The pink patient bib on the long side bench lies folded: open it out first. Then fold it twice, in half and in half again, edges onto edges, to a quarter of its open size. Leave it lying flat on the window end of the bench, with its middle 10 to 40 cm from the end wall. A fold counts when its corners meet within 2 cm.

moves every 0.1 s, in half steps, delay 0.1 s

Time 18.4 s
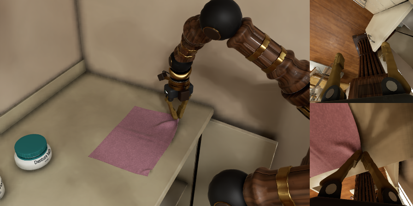C535 R522678483500600500591500541000e543569434 L529653332500600500469500595100e590556305

R507508502500512500500
R509516503500520500540
R509516503500520500500
R505508503
R502502501
R500502500
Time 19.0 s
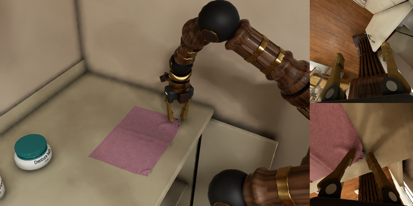C535 R523681483500600500595500532038e542571434 L529653332500600500469500595100e590556305

R504504501
R512506505
R521504508
R531502512
R535500512
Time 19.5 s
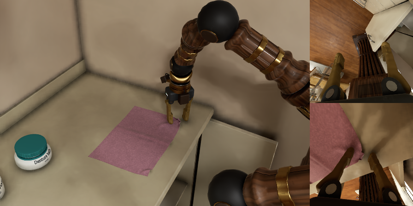C535 R524682483500600500595500532040e542571435 L529653332500600500469500595100e590556305

R540498513
R540498515
R542498514
R540498515
R538498514e491510497
